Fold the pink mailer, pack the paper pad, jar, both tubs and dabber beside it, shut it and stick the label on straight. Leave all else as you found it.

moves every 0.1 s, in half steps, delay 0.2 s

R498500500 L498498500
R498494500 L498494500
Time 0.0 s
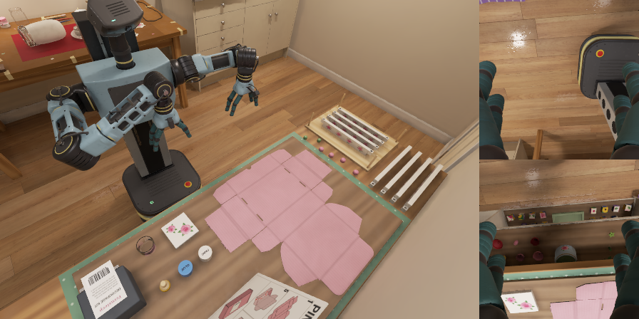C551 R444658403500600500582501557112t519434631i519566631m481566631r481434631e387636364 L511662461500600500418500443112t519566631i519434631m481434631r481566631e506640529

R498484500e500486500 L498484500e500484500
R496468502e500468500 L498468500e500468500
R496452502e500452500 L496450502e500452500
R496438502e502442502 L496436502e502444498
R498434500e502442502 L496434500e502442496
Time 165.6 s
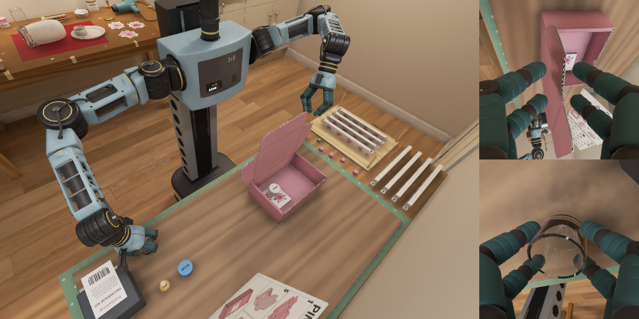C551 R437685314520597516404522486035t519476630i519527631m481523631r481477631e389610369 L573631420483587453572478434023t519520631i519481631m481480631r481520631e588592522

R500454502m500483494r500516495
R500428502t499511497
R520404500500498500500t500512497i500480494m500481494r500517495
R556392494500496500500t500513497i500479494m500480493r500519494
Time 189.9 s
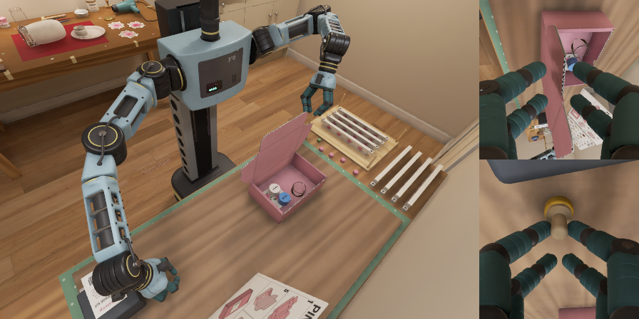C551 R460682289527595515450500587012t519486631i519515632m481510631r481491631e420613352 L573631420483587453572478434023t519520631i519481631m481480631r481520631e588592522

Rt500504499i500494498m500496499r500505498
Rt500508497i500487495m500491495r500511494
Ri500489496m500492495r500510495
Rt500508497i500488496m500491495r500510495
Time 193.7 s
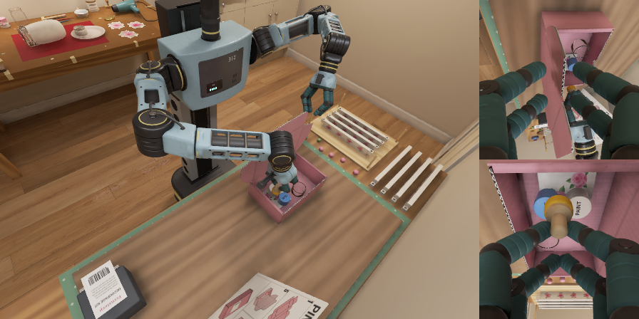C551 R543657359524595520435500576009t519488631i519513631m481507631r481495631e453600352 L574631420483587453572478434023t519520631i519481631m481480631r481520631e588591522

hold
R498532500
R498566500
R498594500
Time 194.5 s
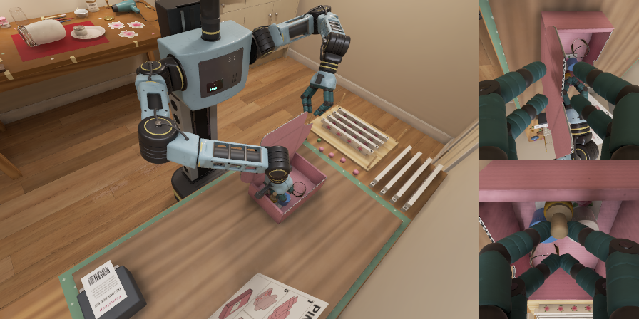C551 R543671359524595520435500576009t519488631i519513631m481507631r481495631e454606352 L574631420483587453572478434023t519520631i519481631m481480631r481520631e588591522

Rt500499500i500501500m500501500r500499500
Rt500497500i500503500m500504500r500497500
R498500500t500495500i500505500m500505500r500495500
Rt500491500i500508499m500511500r500488500
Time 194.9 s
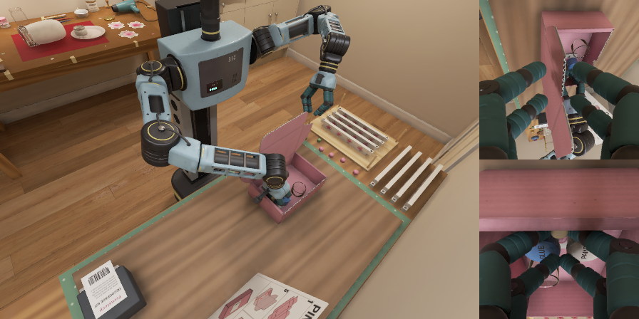C551 R543678359524595520435500576011t519487631i519514632m481508631r481494631e455609352 L574631420483587453572478434023t519520631i519481631m481480631r481520631e588591522

Rt500495500i500505499
Rt500498500i500502500r500491500
Rt500501500
Ri500499500
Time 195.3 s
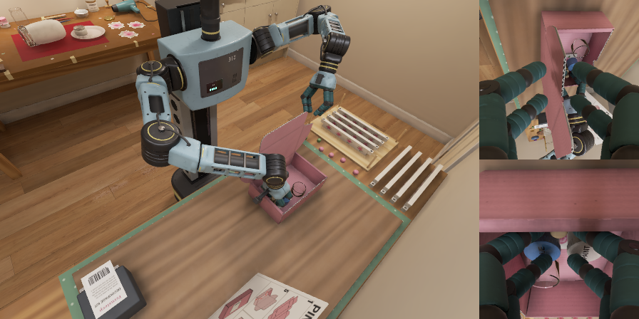C551 R543679359524595520435500576025t519479631i519520631m481517631r481484631e455609352 L574631420483587453572478434023t519520631i519481631m481480631r481520631e588591522

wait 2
R498474502
R496446498i500501500m500501500
R482410484498502494500
R462390468496504490500
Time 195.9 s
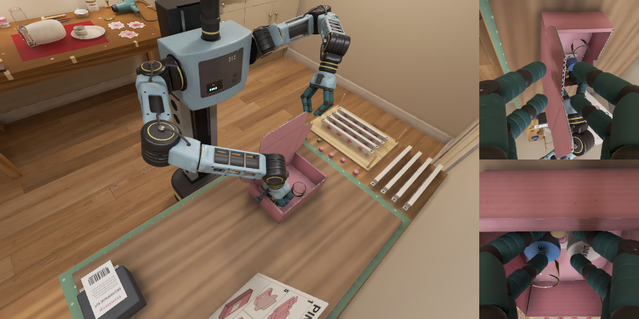C551 R543678359524595520435500576023t519480631i519519631m481519631r481480631e455609352 L574631420483587453572478434023t519520631i519481631m481480631r481520631e588591522

R434390454496506486500
R410400446496506484500
R390410442496506484500
R380414448496506482500
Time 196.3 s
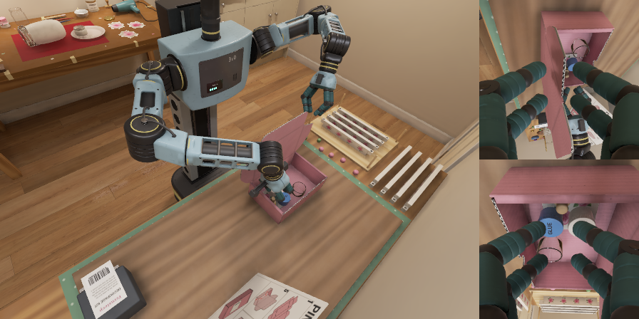C551 R538661354529594517437505578024t519480631i519520631m481520631r481480631e446603350 L574631420482586453572478434023t519520631i519481631m481480631r481520631e588592522

R382412480496506484500e364486523 L496504498
R392412520496506484500 L496510498
R410416564496506484500 L496514496498500500500
R430430592496504486500 L498514496
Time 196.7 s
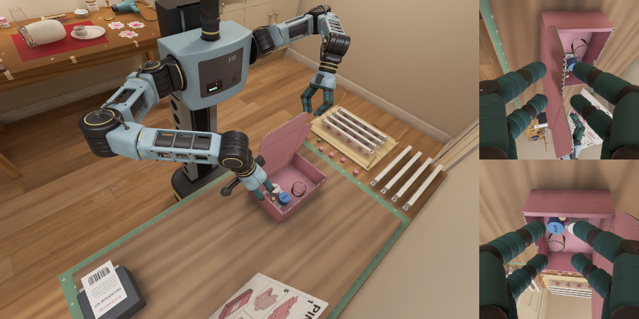C551 R520646346540591513441514580024t519480631i519520631m481520631r481480631e422600352 L573631420483587453572478434023t519520631i519481631m481480631r481520631e588592522

R460462590498504488500 L498514494498502500500
R484492570500502492500 L498514494
R498506542 L498510496
hold
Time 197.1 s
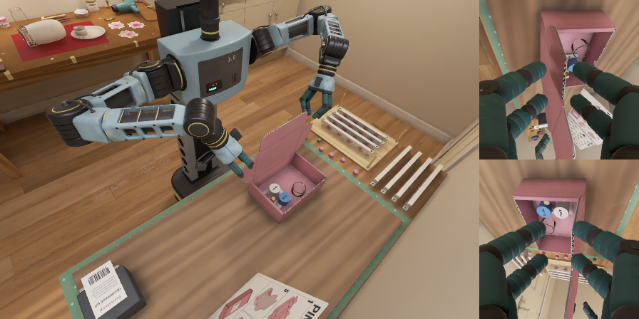C551 R507634357548587509446522581024t519480631i519520631m481520631r481480631e406600358 L573634419482586452571478434023t519520631i519480631m481480631r481520631e588592521

R500502508
hold
R498500502
hold
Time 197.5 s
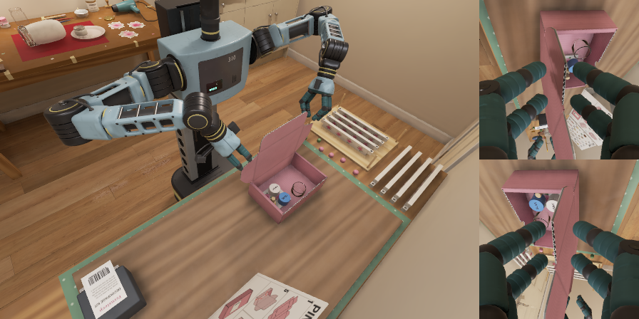C551 R507635362550586509447522582024t519480631i519520631m481520631r481480631e404600358 L573635418482586453571478433023t519520631i519480631m481480631r481520631e588592520

R508516502t500505500i500495500m500495500r500505500 L496514492t500495500i500505500m500505500r500495500
R524542502 L490542476
R534560504t500505500i500495500r500505500 L484560466t500495500i500505500m500505500
R534560504t500505500i500495500m500495500r500505500 L484560466t500495500i500505500m500505500r500495500
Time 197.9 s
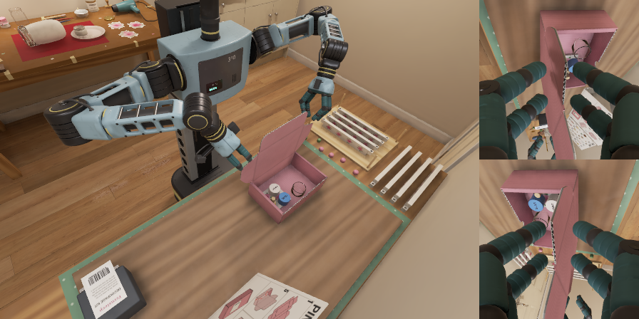C551 R507636363550586509447522582022t519481631i519520631m481519631r481481631e404600358 L573636418482586452571478433022t519519631i519481631m481481631r481519631e589592520

R524544504500500500500t500501500i500495500m500495500r500505500 L488544476t500495500i500505500m500505500r500495500e510504468
R512524506t500499500i500495500m500495500r500505500 L492524488500500500500t500495500i500505500m500505500r500495500e508508482
R508508500500486500500i500495500m500495500r500505500 L498510494500514500500t500495500i500505500m500505500r500495500
R510502492500460500500i500495500m500495500r500505500 L508502490500540500500t500495500i500505500m500505500r500495500
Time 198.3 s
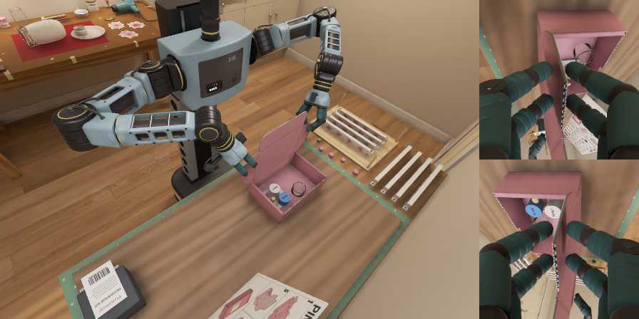C551 R513645363549586510446521582010t519487631i519514631m481513631r481487631e409602356 L571645412482586453571478433009t519512631i519487631m481487631r481513631e590591514

R516500484500436500500i500495500m500495500r500505500e538494486 L514500482500564500500t500495500i500505500m500505500r500495500
R520500482500422498500i500499500m500495500r500501500e552496482 L514500476500576500500t500498499i500504498m500504498r500496498
R524500484500418498500t500503499i500495498m500497498r500505498 L510500472498582502500t500493496i500514493m500511494r500487493
R526500488500416498500t500508497i500488494m500491495r500512494 L506500472498584502500t500489493i500522487m500518489r500479488
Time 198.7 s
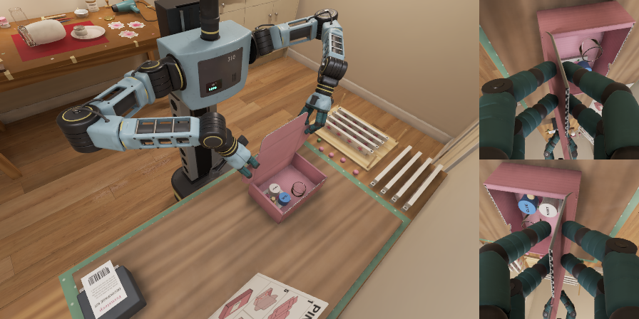C551 R515646362546587519432521570008t519485631i519510632m481508631r481491632e413602354 L571646410474587457558478421001t519507632i519490632m481492631r481510632e592592510

R528500492500416498500t500513494i500479489m500484490r500520489 L502500472498584502500t500488493i500525486m500518489r500476486
R528498496500416498500t500513494i500477487m500480489r500524487 L498498472498584500500i500523487m500517490r500477487
R528498500500416498500t500509496m500481489r500523487 L494498472498584500500i500522488e492502396
R528498504500416498500i500480489 L490498472498584500500e484500394
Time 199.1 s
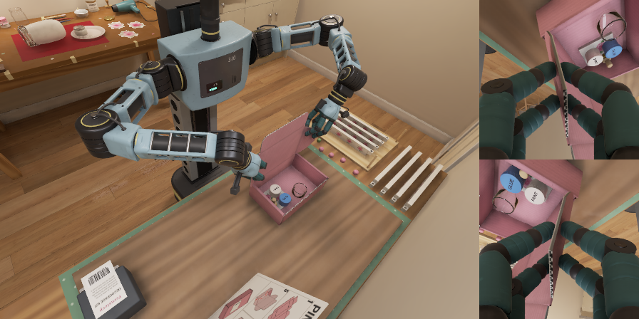C551 R519646360533586539407521531000t519492629i519507630m481506630r481491631e425602351 L573646406456586475515479403000t519505630i519492631m481495630r481509631e594592496

R528498508500416498500 L486500472498584500500
R528498512500416498500 L482500474498582502500
R528498516500416498500 L480500476498582502500e464506394
R526498520500418498500 L476500480500582500500e456502398
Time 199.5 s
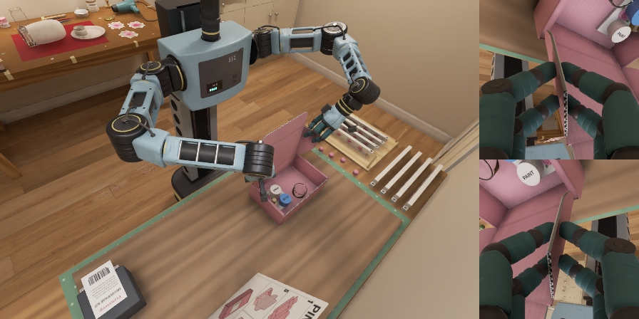C551 R523646359511586550404522484000t519492629i519506630m481505630r481492631e442603350 L572646402450586498468479408000t519505630i519492631m481495630r481508631e592593479

R524498524500418498500 L474500482500584500500e450502404
R520498526500418500500 L472500484500584500500
R516498522500432500500t500504498i500490495m500490495r500512494e578488536 L476500488500568500500t500494498i500511495m500510496r500489495
R510498516498458500500t500501500i500500499m500499500r500499500 L482498494500542500500t500499500i500500499m500501500r500501500
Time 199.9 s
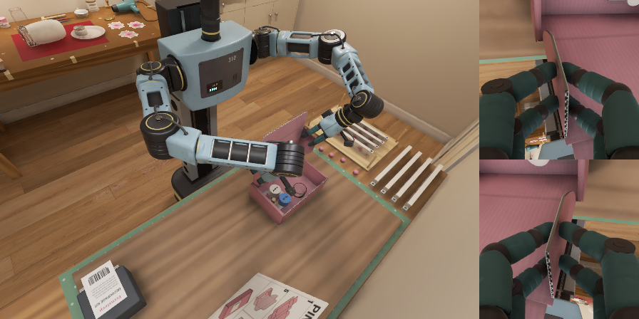C551 R527646361490586550419522445000t519492629i519506630m481506630r481492631e460603354 L570646399452586518433478429000t519506630i519492630m481494630r481508630e585593463

Rt500498500i500502500m500502500r500498500 Lt500502500i500498500m500498500r500502500
R500498506498494498500t500497500i500502500m500502500r500497500 Lt500504500i500496500m500496500r500504500
Rt500498500 L498500502r500504500
Rt500501500 Lt500503500r500503500
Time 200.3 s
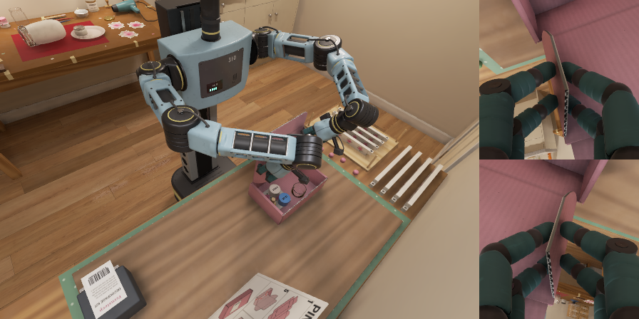C551 R529646364472586544444523420002t519491629i519509630m481508630r481491631e469601358 L567646397462586535412477458001t519507630i519489631m481492631r481509631e580594454

hold
Rm500499499
R494498498500518500500t500494501i500507500m500509500r500492500 L504500506498484500500t500507500i500494499m500493500r500506500
R488498490500546500500t500492502i500509500m500511500 L512500510498454500500i500493499
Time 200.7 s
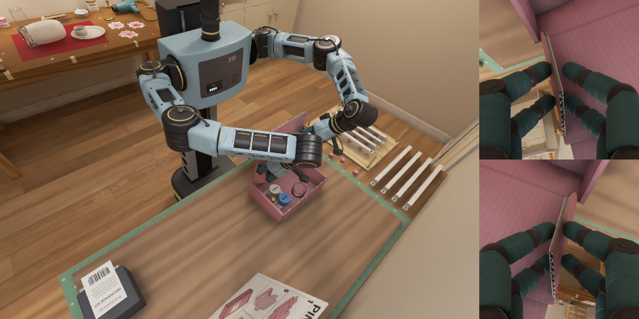C551 R529646364473586543445523420004t519490629i519511631m481509630r481489631e469601358 L567646397462586535412478459008t519510630i519486631m481489631r481512631e580594454

R480500482500574500500t500490502i500512500m500513501r500491500 L520500516500426500500t500509501i500491500m500491501r500507501
R474500482500588500500i500510500m500507501r500495500 L522498522500412500500i500493500r500505500
R470498484500594502500t500494501i500509500m500505501r500495500 L520498528500406500500t500505500i500493500m500494500r500505500e546488600
R468498488502594502500t500496500m500502500 L516498530500406500500t500503500m500496500r500504500
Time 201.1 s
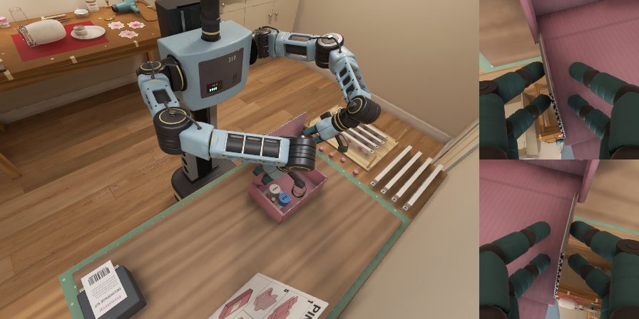C551 R528646363482586548429522433020t519483631i519519631m481519630r481482631e463601355 L569647398456586525422478441022t519517630i519479630m481483631r481518631e584594460

R466486484502588500500t500490500i500507500m500508500r500491500 L522486532500412500500t500509500i500493500m500491500r500510500
R464468470500578500500i500504500e404484494 L536468530500422502500i500496500m500492500r500508500
R464446456500560500500i500502500 L550446526500440502500
R466430448500538500500 L558430522500462502500
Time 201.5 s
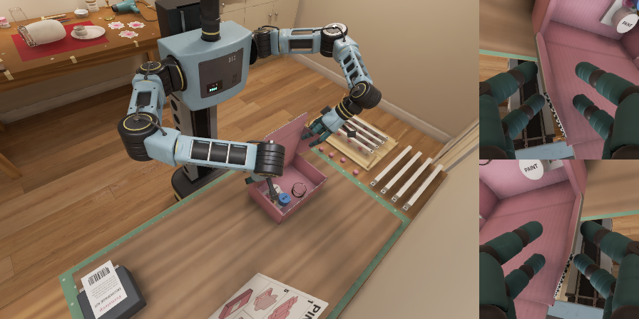C551 R524646360509586550405522480036t519476631i519528631m481524631r481476631e444602350 L572646401450586499464478409036t519524631i519472631m481476631r481524631e591591478

R470434458494510496500 L546434522494490494500
R476456482478482486500 L520454520484518480500i500500501
R478478508464460478500 L494476522474540466500
R478490526454448474500 L478490526466552458500
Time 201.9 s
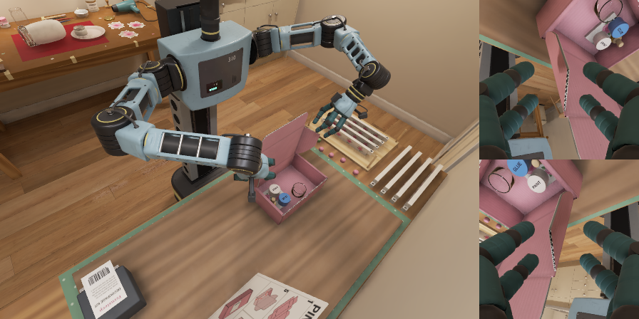C551 R518636352523586545403523506044t519470631i519530631m481529631r481470631e433598350 L581636405452586485489477403044t519530631i519469631m481470631r481530631e592589489

R478492532450444472500 L474494528464558456500
R480494532450444472500 L474494526464558458500
R480496530450442472500 L476496524464556458500e498502550
R480498530450442472500 L476498524466554460500e496504552
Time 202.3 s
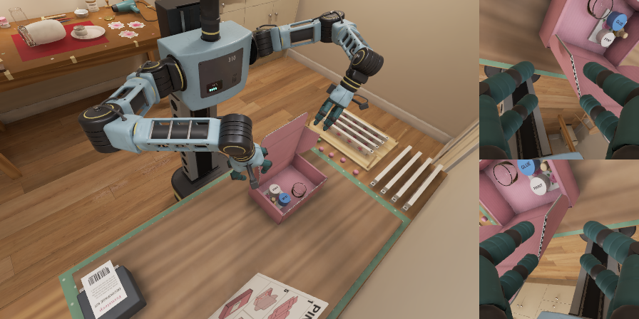C551 R515633354526592530409534474044t519470631i519530631m481530631r481470631e426597351 L579634409467592480459467415044t519530631i519469631m481470631r481530631e592588496

R480502530450442472500 L476502524464554458500
R480506528452444472500 L476506526464556458500
R482512524454446474500 L478512526464558456500
R484516522454446474500 L480518522464556458500
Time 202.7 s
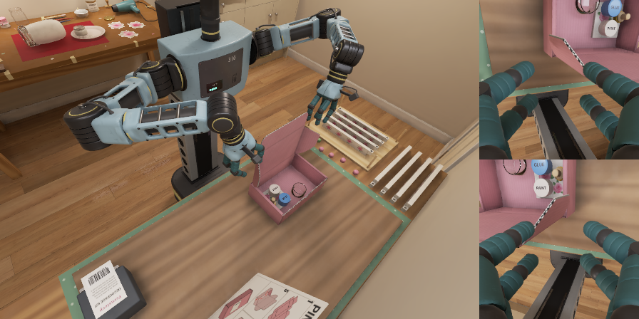C551 R512633358535593512431534436044t519470631i519530631m481530631r481470631e418598353 L576633412482593469427466441044t519530631i519469631m481470631r481530631e592589506

R486524516454446474500 L484524516464556458500
R490528512452444472500 L488528512462556456500
R496536504454448474500 L494532506466552460500
R504544494462456478500 L502538500472544468500
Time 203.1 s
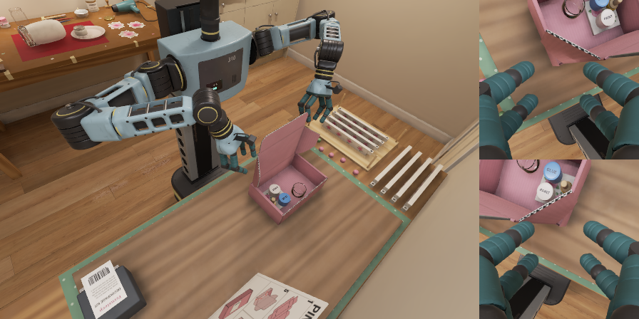C551 R510636361547588500460521411044t519470631i519530631m481530631r481470631e408601356 L573636415492588453405479476044t519530631i519469631m481470631r481530631e591594516

R504544494474470484500 L504540498482530478500
R496536502 L498536504490516488500
R490522512 L492526508
hold
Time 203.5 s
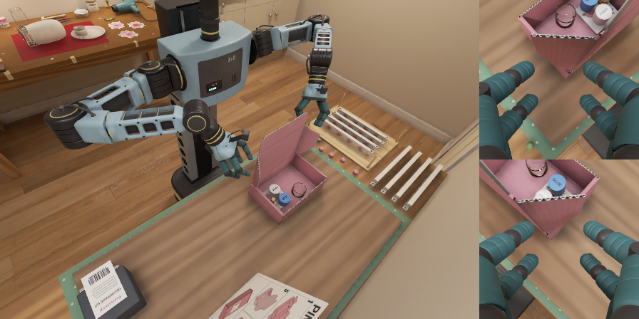C551 R510641361559581495486504401044t519470631i519530631m481530631r481470631e401605360 L573641416495581441400496503044t519530631i519469631m481470631r481530631e589601523

R494502508
hold
hold
hold
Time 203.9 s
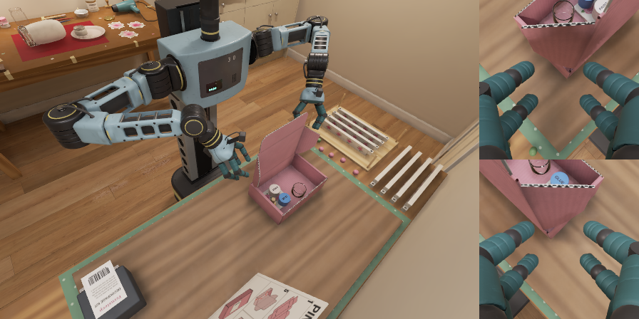C551 R509645362561579494490500400044t519470631i519530631m481530631r481470631e399606361 L572645416495579439400500507044t519530631i519469631m481470631r481530631e588603525

R516498516e524490488 L482500486
R532498530502500502500 L464498470502500502500
R548500536 L454500456
R554500532 L456500452e518462428
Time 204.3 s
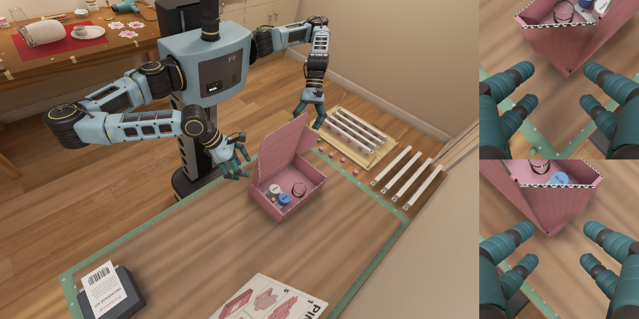C551 R509645363561579494490501401044t519470631i519530631m481530631r481470631e400606361 L571645416495579439400500507044t519530631i519469631m481470631r481530631e589602524

R550500526 L462500454
R546498520502500500500 L472498458500500502500
R542500500512500506500 L492500458508500512500i500502499
R544504480526500512500 L512502454516500522500
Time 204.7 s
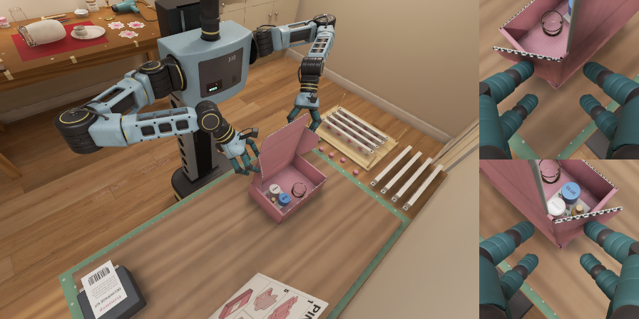C551 R518645368560580495490501401045t519470631i519531631m481530631r481470631e410604355 L564646408495580440400499507045t519530631i519468632m481470631r481530631e592596513

R542508466534502512500i500497500 L528508452520498532500
R540512460538502510500 L532512454518498536500i500504499
R536516462538504510500 L532516458516496536500
R532522464538506510500i500496500e546510490 L530520460516494536500i500504500e506512468
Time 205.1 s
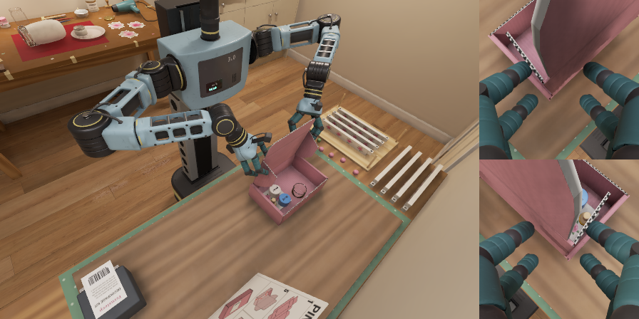C551 R525646366555583504489512401046t519470631i519532631m481530631r481470631e419604352 L565646400487583446401488506046t519530631i519468631m481470631r481530631e593594503

R530526466538508510500e546512492 L528526462516492536500i500504500e504520448
R530532466538510510500 L528530462516492534500e502522444
R528536468538510510500t500501500 L524534464518490534500
R526538470536512512500i500496500 L522538468518488534500
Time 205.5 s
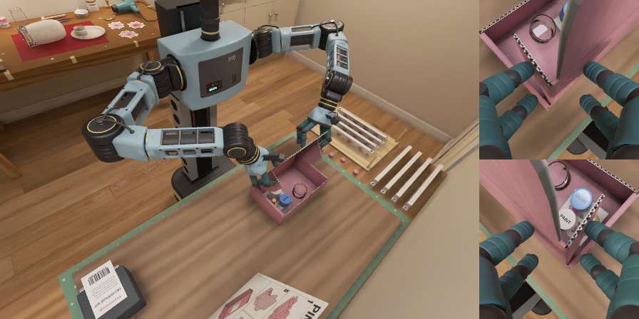C551 R531649360550584522484533407046t519469631i519531631m481530631r481470631e427605350 L570649394470583454406466500044t519530631i519470631m481470631r481530631e594596495

R524542474536512514500 L520540472520488532500i500503501
R522544478534514514500 L518544474520486532500
R520546480534514516500 L514546478522486530500
R514546482532514516500 L514546482522486528500
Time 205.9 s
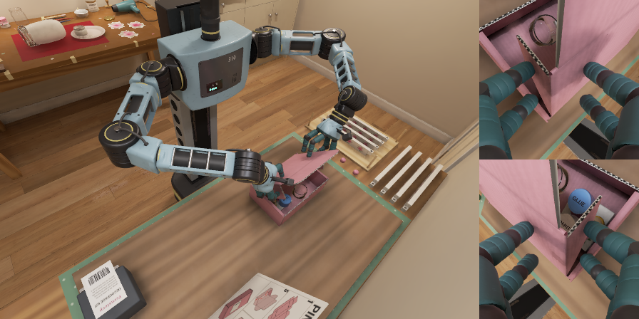C551 R535655355547581535477550416045t519469631i519530631m481530631r481470631e435609350 L574655388457581460414450491043t519530631i519470631m481470631r481530631e594601485

R496536476526510514500t500502500 L524536500518490522500
R476520472516506510500 L532524516514496514500i500502500
R462488480500500502500 L530512522510498508500
R466458496488502494500t500501500i500498500m500495500r500505500 L518508516
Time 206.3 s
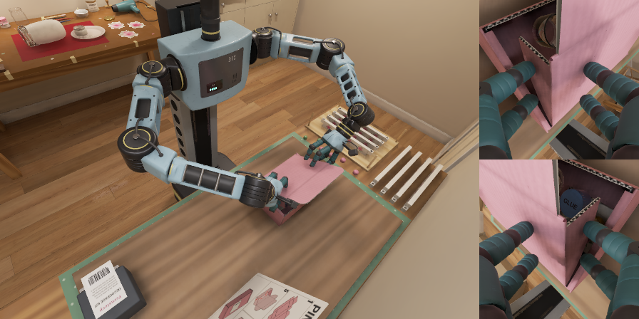C551 R538663351542576549465564431045t519469631i519530631m481530631r481470631e443614350 L578663385445576467426437477043t519530631i519471632m481470631r481530631e593606477

R506430506474512492500i500501500 L510504510504500502500t500498500i500499499
R556414510468528494500t500499500m500495500r500505500
R602418510462538496500m500495500r500506500e548438502 Lt500496500i500498500
R624436510460544496500m500495500r500506500e574436508 L502502502t500495500
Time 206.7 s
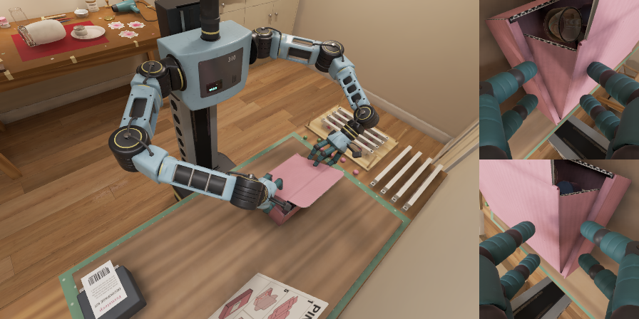C551 R534658349544578545464561430041t519470631i519528631m481527631r481473631e437612350 L581665387442575469429435474045t519533631i519472631m481470631r481530631e593608477

R618476508462540494500m500495500r500506500e582452512 Lt500494500i500499500
R604514498468534494500m500495500r500506500 L498498504
R592550466478524494500m500495500r500506500 L496484510498500496500t500495499
R584574436m500495500r500506500 L494470518494502492500t500502499i500494500m500494500r500507500
